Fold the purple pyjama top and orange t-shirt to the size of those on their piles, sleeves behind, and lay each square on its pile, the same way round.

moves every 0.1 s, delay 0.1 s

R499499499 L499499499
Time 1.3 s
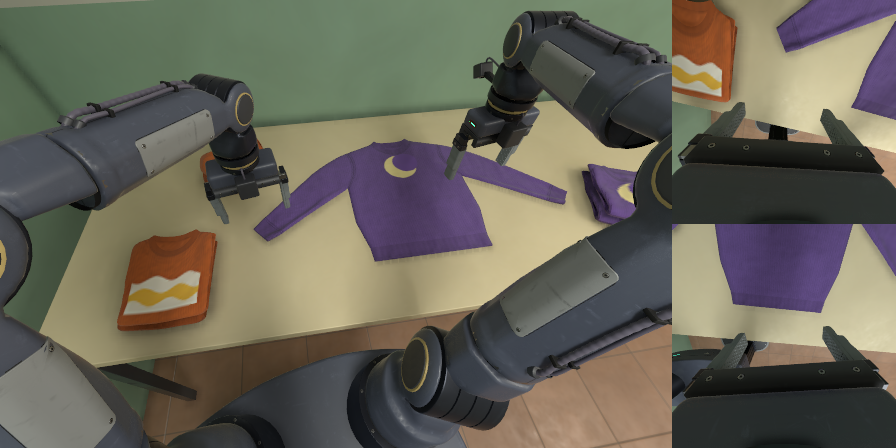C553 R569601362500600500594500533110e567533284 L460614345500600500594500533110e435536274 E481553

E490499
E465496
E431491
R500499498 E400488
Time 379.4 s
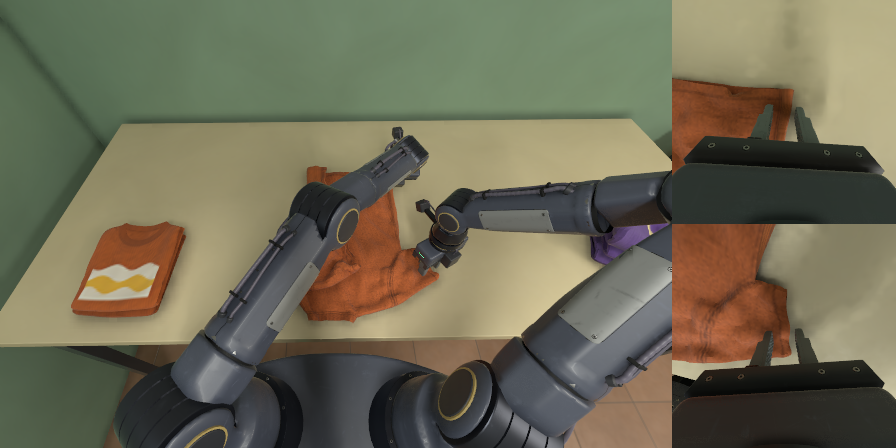C555 R557667337499600499586502551031e596554296 L541666414499586551600501500031e495595324 E500554

R499501499499500501500 L499501501500500502500
R499501499499500501500 L499502501
R499502499499500502500 L499503500500500502500
L498503500
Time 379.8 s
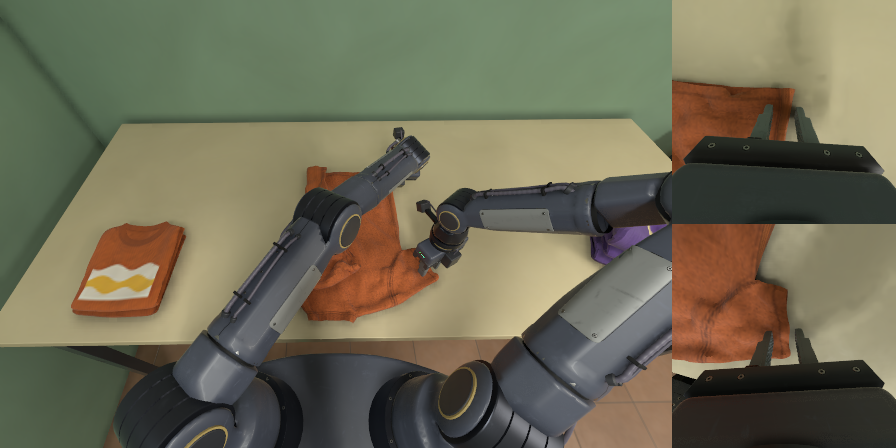C554 R557668337497600498586504551031e597555297 L541667414497586551600504500031e496599324 E500554

R498501498500500501495 L498503500500500502495
R497501498500500501500 L497502500
R497501498500500500491 L496502499500500500491
R497501498500500500500 L495502499
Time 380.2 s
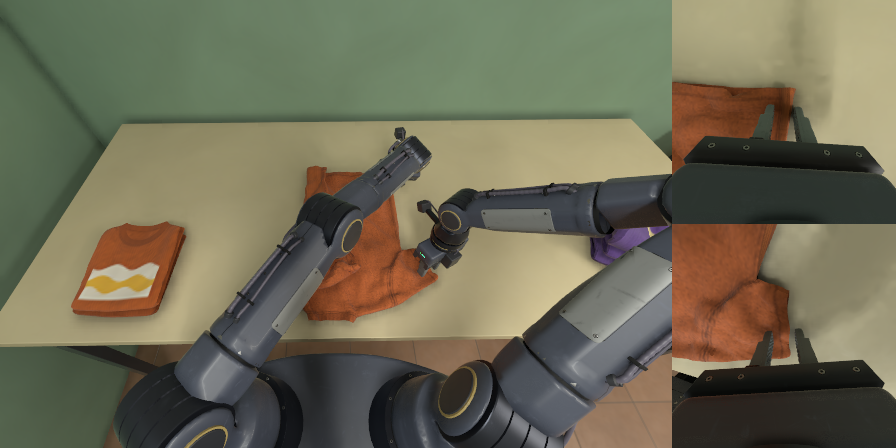C554 R556668337495600498586505551023e597555297 L541667415495586551600505500022e496600324 E500554

R497501498500500500495 L496503498499500500495
R497501498 L496503499
R497501498500500500495 L496503499500500500496
R496501497 L495503498
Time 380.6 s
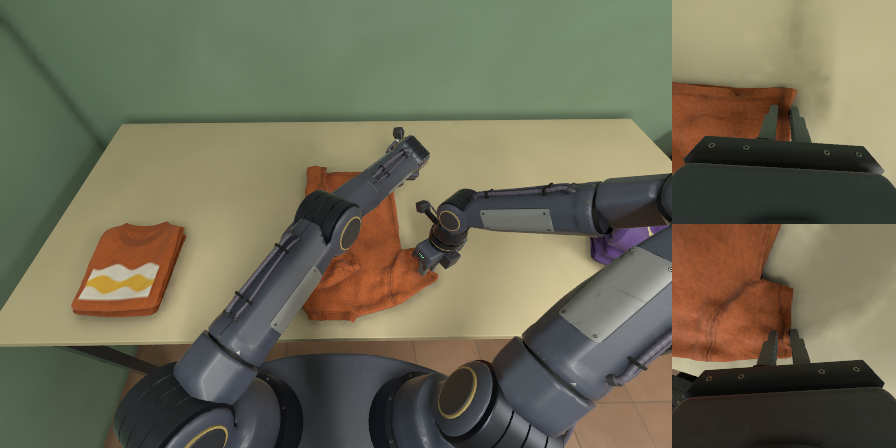C554 R555668337495600497586506551013e597555297 L540667415495586551600506500013e496599325 E500554

R497501497500500499496 L495503498500500500497
R497501497 L495503498499500500500
R497501498500500500495 L496503499499500500495
L496503499499500500495
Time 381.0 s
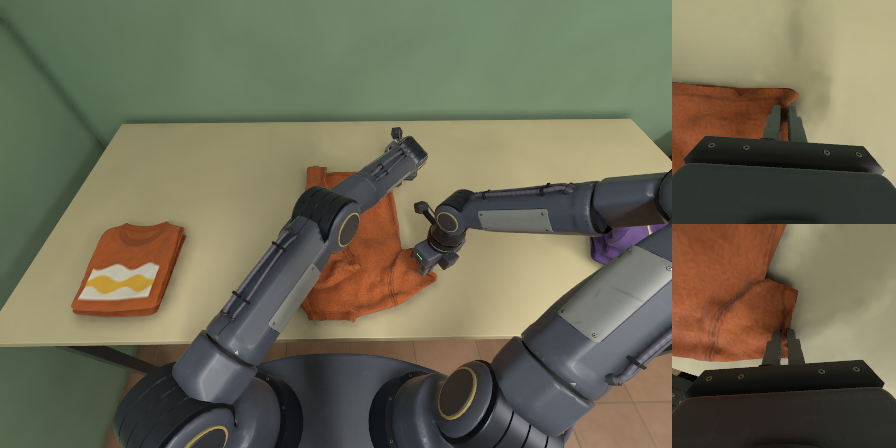C554 R555668336496600497586505550003e596555297 L539667415495586551600506500003e495597325 E500554

L498503498
hold
hold
R498501499500500500490
hold
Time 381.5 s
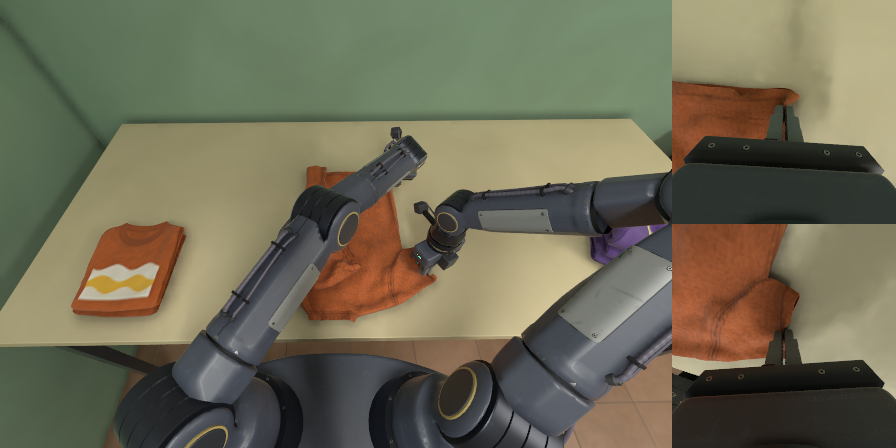C554 R554668336495600497586505550003e596555297 L539667415495586551600506500003e495597325 E500554

L498504499
R499501499
L498503498
R499502499
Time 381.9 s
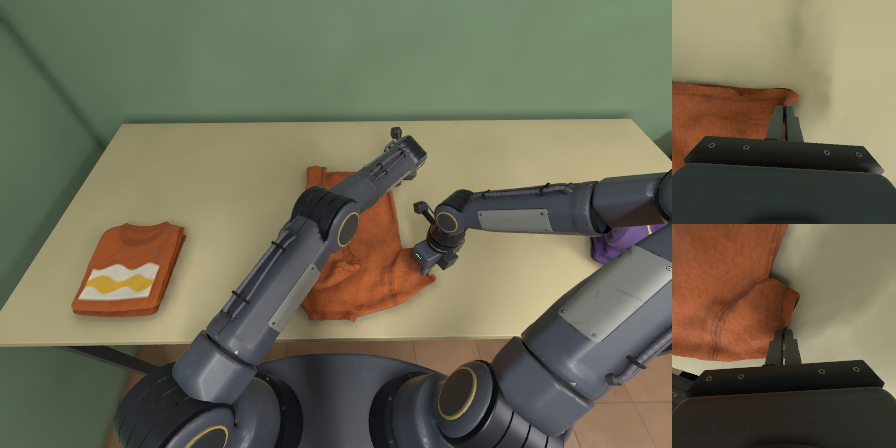C554 R554668336495600497586505550003e596555297 L539667415495586551600506500003e495597325 E500554

hold
R499501499
L498504499
hold
L498503498
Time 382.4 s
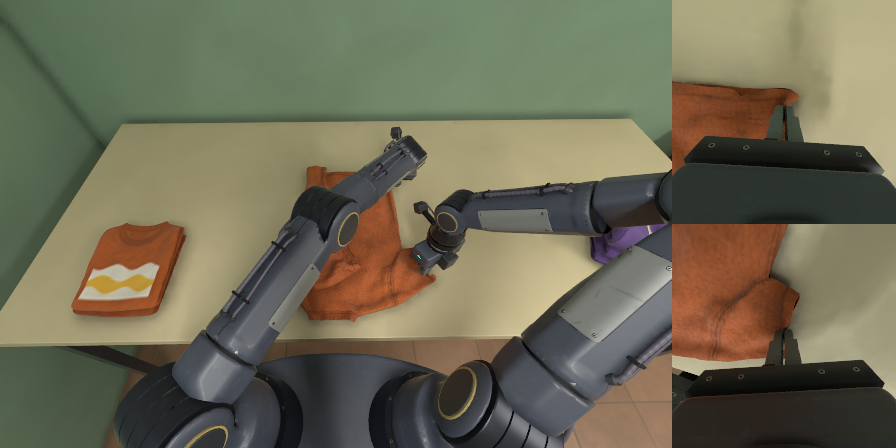C554 R554668336495600497586505550003e596555297 L539667415495586551600506500003e495597325 E500554

hold
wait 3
L498504499
hold
L498503498
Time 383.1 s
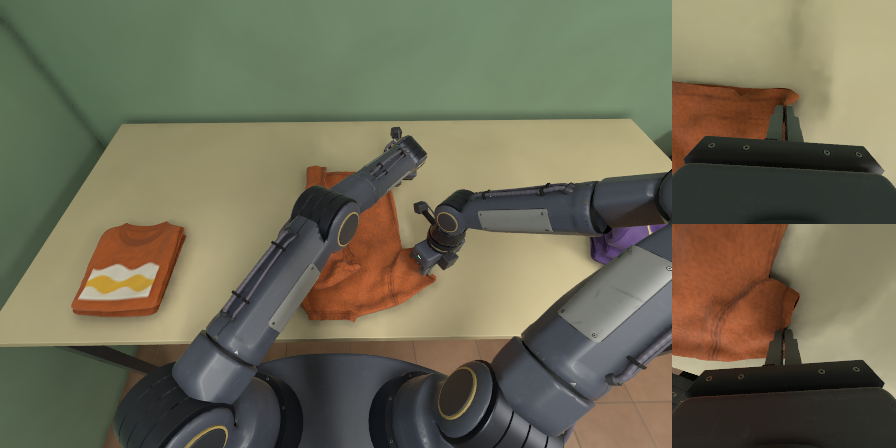C554 R554668336495600497586505550003e596555297 L539667415495586551600506500003e495597325 E500554

hold
R499502499
hold
R499501499 L498504499
hold
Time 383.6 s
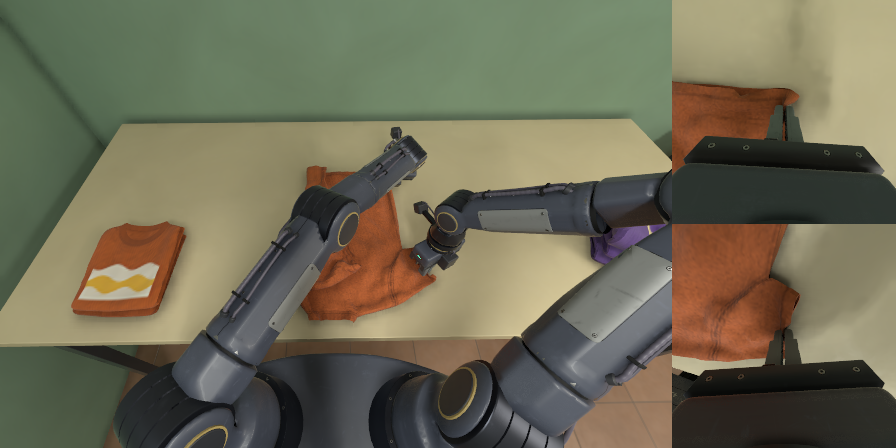C554 R554668336495600497586505550003e596555297 L539667415495586551600506500003e495597325 E500554

hold
L498503498
hold
hold
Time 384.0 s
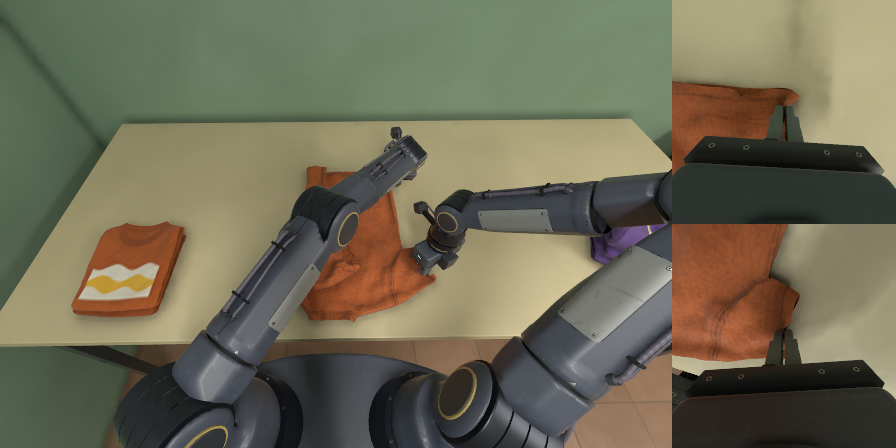C554 R554668336495600497586505550003e596555297 L539667415495586551600506500003e495597325 E500554

L498504498
hold
hold
hold
hold
R499502499
hold
R499501499
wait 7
R499502499
hold
R499501499
hold
hold
hold
hold
R498494499501502498500 L497500498499500498500
R496487499502505497500 L496495498499501496500
R493478499503508495500 L495489498499502493500
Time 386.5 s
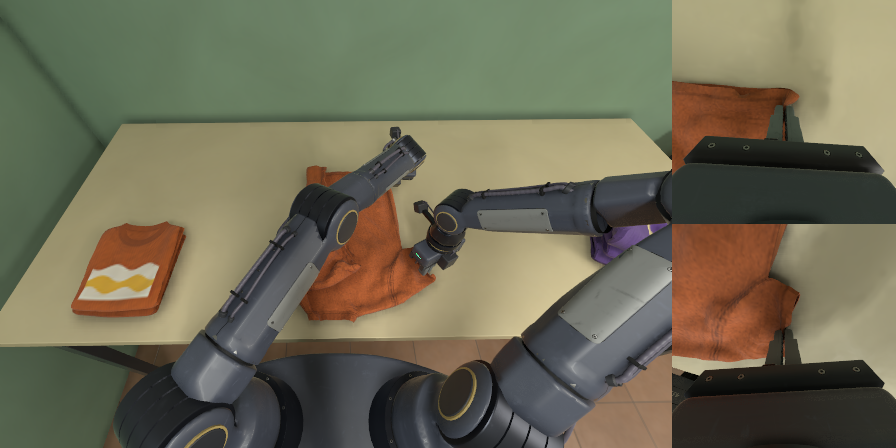C555 R554664336498600499589502546003e595553295 L538666414499587550600502499003e493594325 E500554

R490471499503510494500 L494483498499503491500
R487470499503511494500 L492482498498503491500
R484473499502511494500 L491484498498503493500
R480475499501511495500 L489486499498503494500
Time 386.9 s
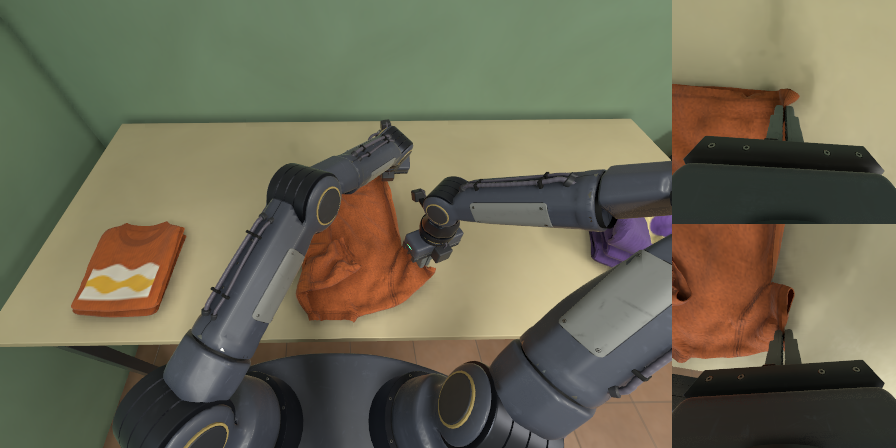C554 R549654336506600502594494533003e588545291 L535660414510587548600492495003e485583326 E500554

R476477499501510496500 L487487499499503494500
R474481499501510497500 L485489499499502495500
R472483499501510497500 L485490499499502495500
R470486499501510497500e486502514 L484491499499502495500
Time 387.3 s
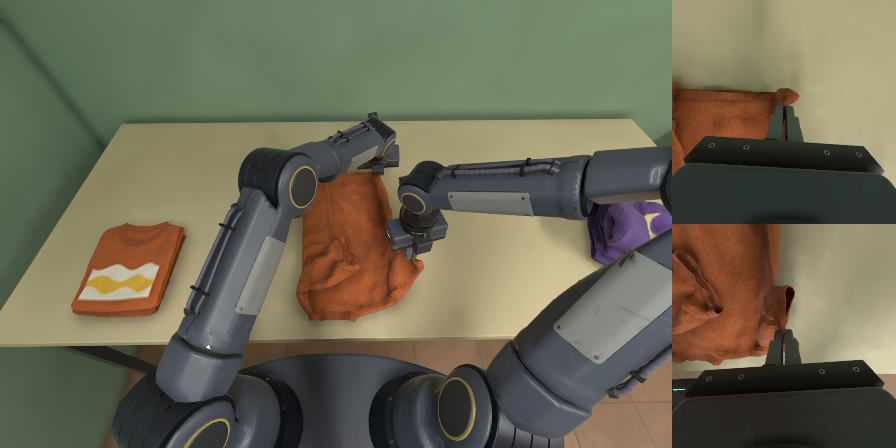C555 R537645336512599502598488517003e581543293 L529655414519587546598483492003e476577327 E500554

R470488500501509497500 L483493499499503495500
R469491499500509497500 L483494499499503495500
R468492499500509497500 L482496499499502496500
R468496499500509497500 L483497498499502496500
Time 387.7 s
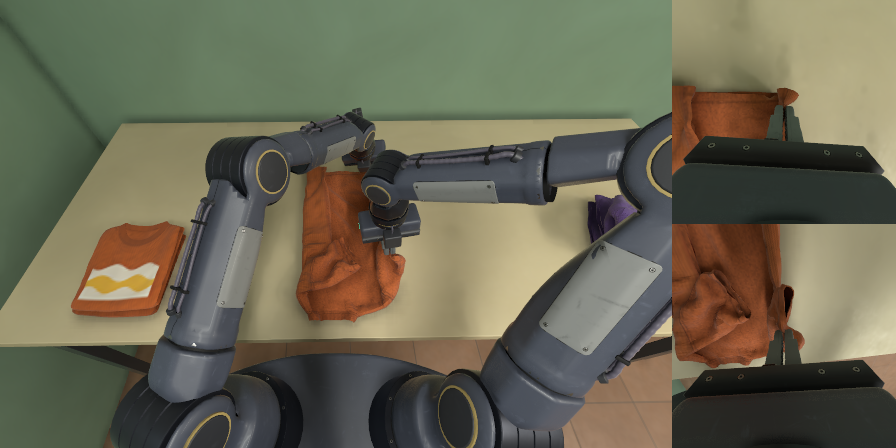C555 R526641336516599501598484505003e574544300 L523653414526586544597477489003e466573328 E500554

R468499499501509497500 L483499498499502495500
R468501499500509497500 L483500499499502495500
R468502499500509497500 L482502499499502495500
R469504500500509497500 L483502499499503495500
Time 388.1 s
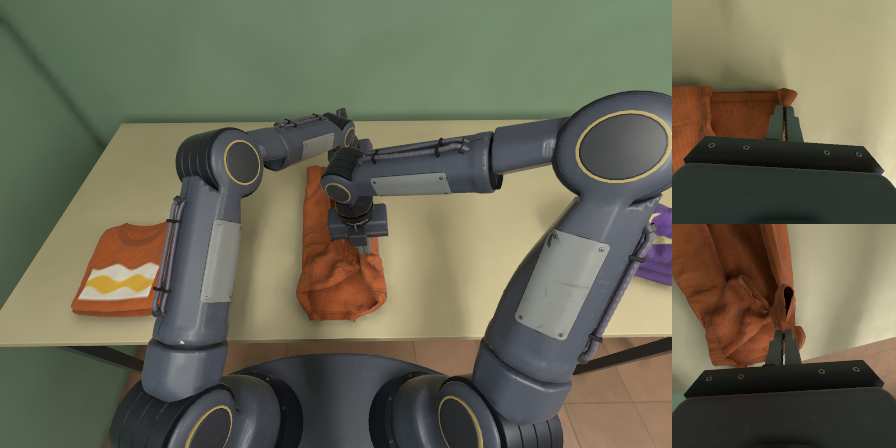C555 R512641336521598498597479492003e562546308 L516653414533585542594470486003e457572330 E500554

R469506499500510497500 L483503498499503495500
R470509499500510497500e470515519 L484504499499503495500
R470513499500511497500 L484507499499502495500
R473516500499511497500 L486509499499502494500
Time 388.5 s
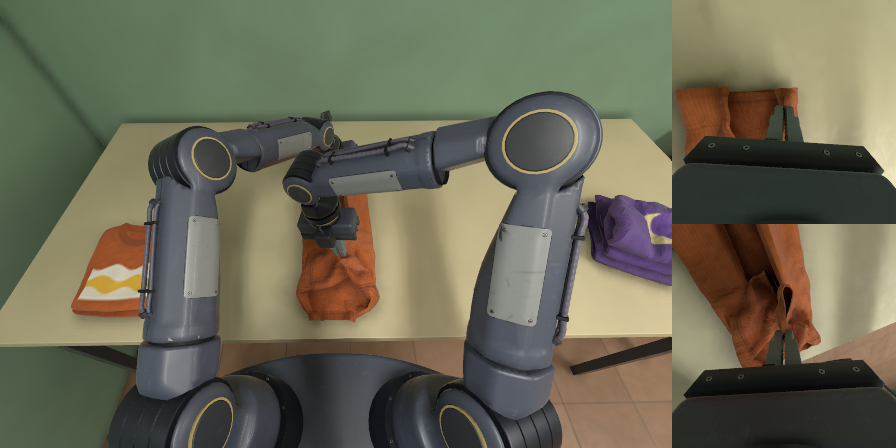C555 R499645336525597494594474478002e550552315 L509655414541583539591463483003e446574331 E500554

R477519499499512496500 L488511498499503494500
R482523499499512496500 L490513498499503494500
R485525499499513496500 L492514499499503494500
R490523500499511497500 L495513499499502494500
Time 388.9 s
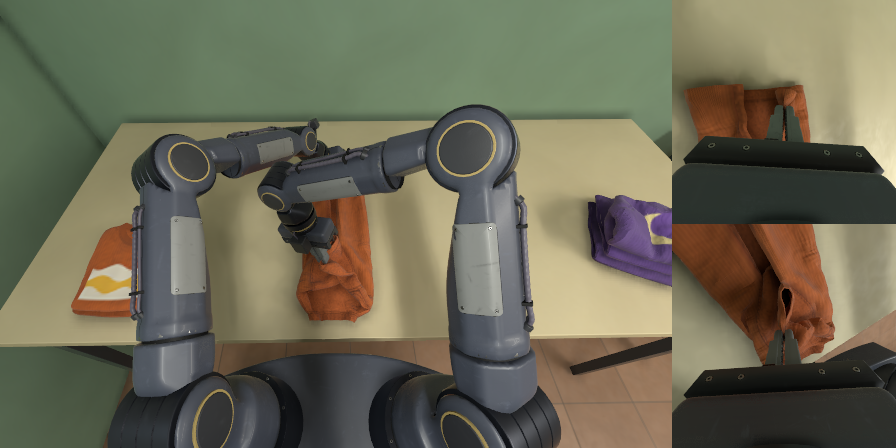C555 R491655336530595487586468462002e537560321 L505661414549579536587455480003e437581333 E500554

R495517500499508498500 L497510499500502496500
R499509499 L500505499500501498500
L500501499
hold
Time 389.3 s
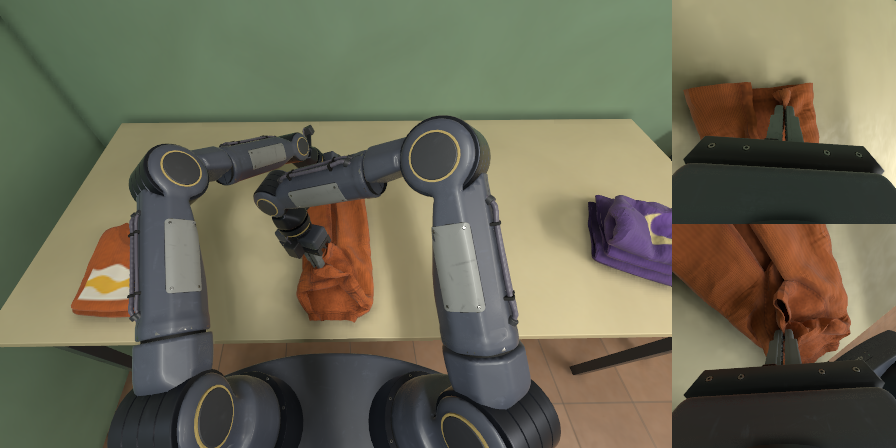C555 R490660336531594484583466456002e534563323 L504664414553577535585451479003e434584334 E500554

hold
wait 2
L502500499
R501500499 L503500499
hold
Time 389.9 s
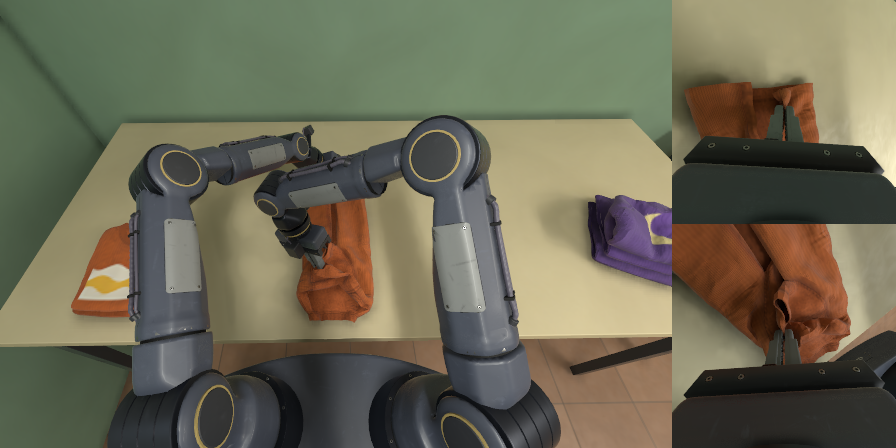C555 R490660336530594484583466456002e534563323 L504664414553577535585451479003e434584334 E500554

hold
hold
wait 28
R499500500500504500500
R498502500500507500500 L501499500500501500500
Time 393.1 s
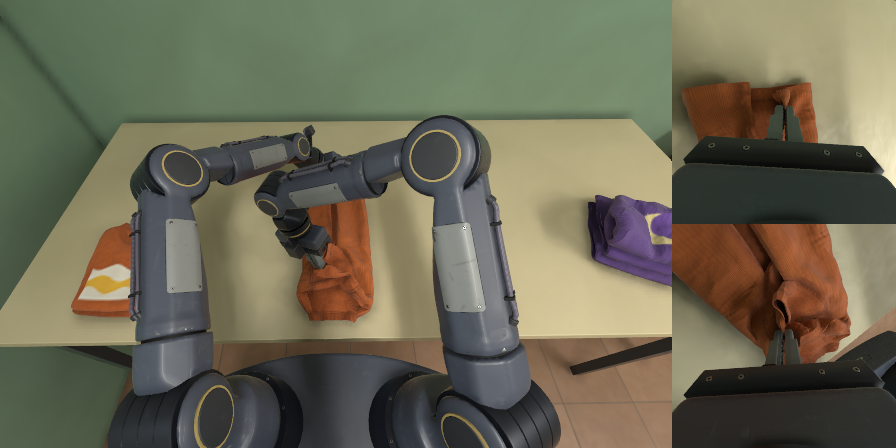C555 R489660336530594483581466453002e534563323 L504664414553577534585451479003e434584334 E500554

R497503500500508500500 L501500500
R497504500500508500500e500507505
R498505500500508500500
R499506501501508500500 L501500499
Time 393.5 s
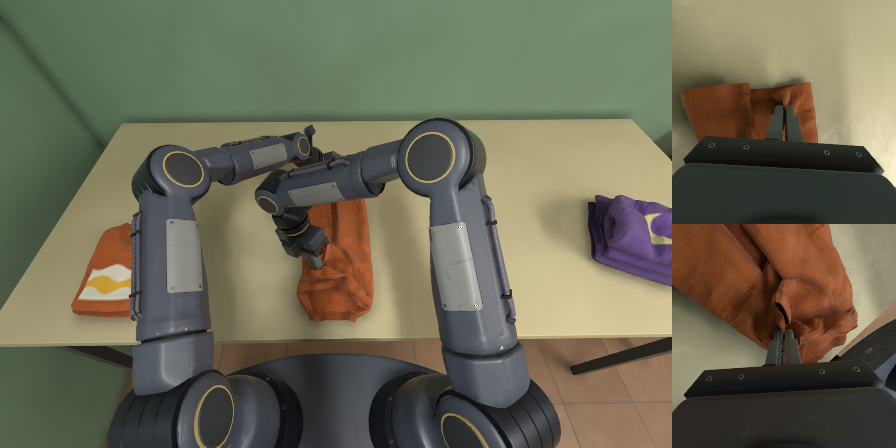C555 R488662336528594480576465445002e534565324 L504664414553577534585451478003e434585334 E500554

hold
R500501499500502500500
hold
hold
hold
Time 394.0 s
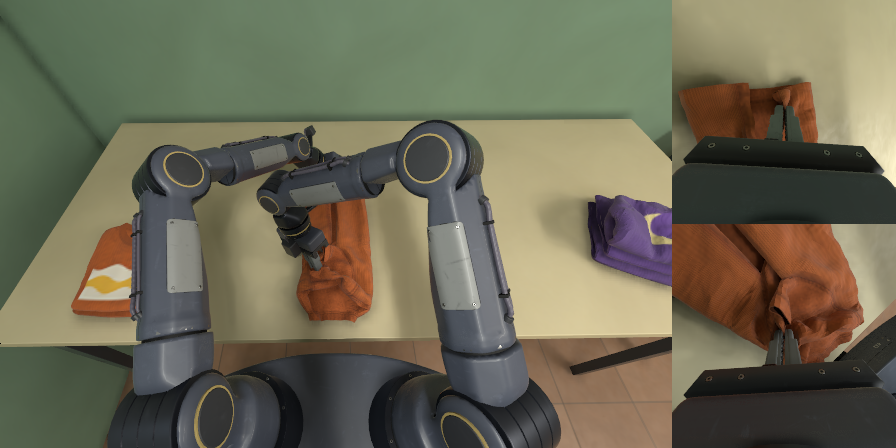C555 R488663337527594479574466442002e534566324 L505664414553577534585451478003e434585334 E500554

hold
R501500500500500500510 L499499499501500501510
R499499500500500501521 L498498499501500501521
R495494502 L493492499
R492486504501498501518 L487485499500499501523
R494477503503494504500 L484477499499497506500
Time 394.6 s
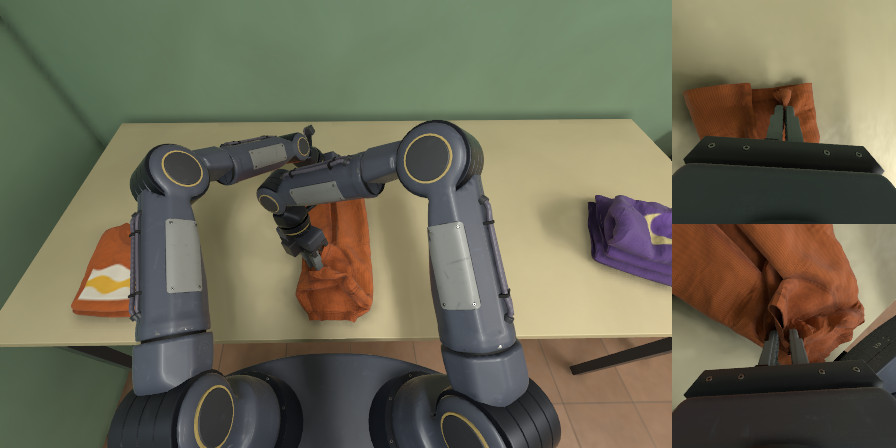C555 R487662337526594479574466442026e533565324 L502663414552578535585452478013e433582333 E500554

R500470500505490508503 L485472497498495512509
R505466497506488510500 L486469496498494515500
R507468495506488510500 L485472496498494515500
R506475495505487509500e527482487 L484476496498496514500
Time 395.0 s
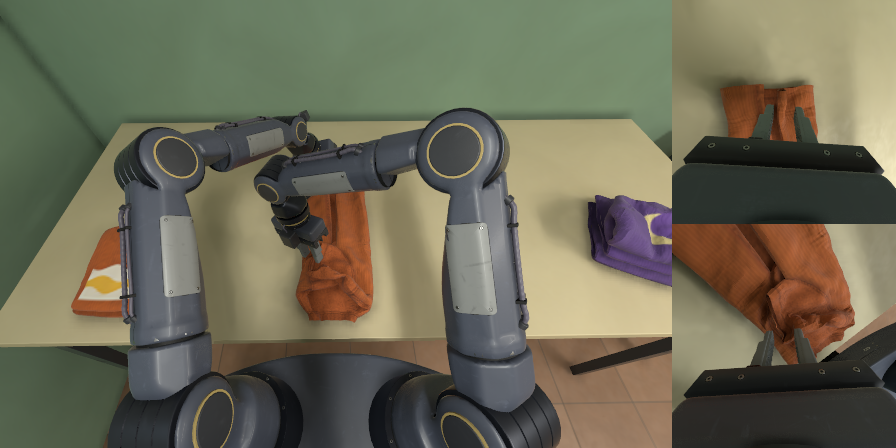C555 R486649338518598489585479452029e542555318 L495651413537586536593466486029e440569328 E500554

R508482494503485507504e525488491 L483481494498500512504
R511488493502485505500e523492492 L482486491496504510500
R515489492501484504500 L480487488496506509500
R518492490500484503500 L481489484496507508500
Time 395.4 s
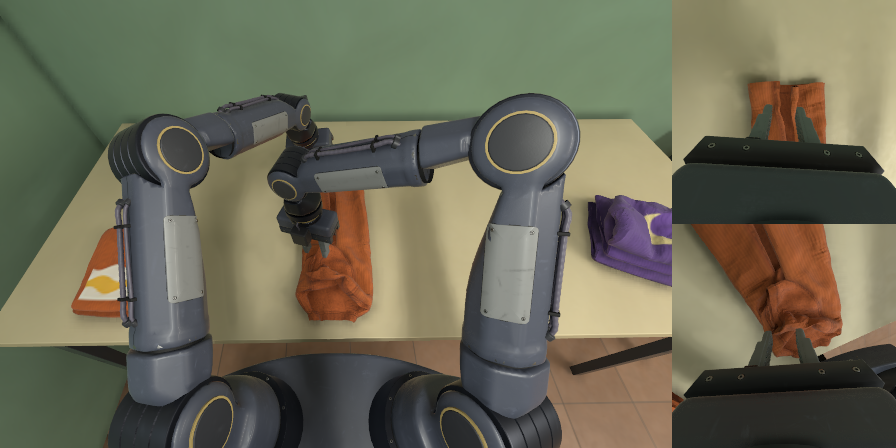C555 R490642335510599497595490470033e553550313 L488644410522592532597482485033e442563325 E500554

R521492488500484504504 L480489481496507508504
R526493486501484504500 L479491478495507508500
R528494485501484504500 L479491476495507508500
R531496483500483503500 L478493472495508508500
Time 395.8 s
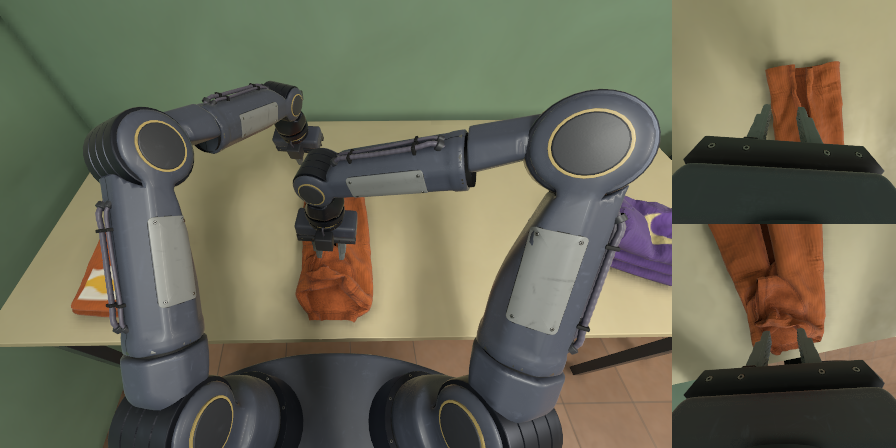C555 R500639330505600499600495494037e565545306 L479640403514596524597492476037e439558320 E500554

R532497483500484503503 L479495471495507507503e487488487
R528498485500487503500 L482497475496506506500
R520499489500491502500 L487498482497504505500
R511499494 L493499490
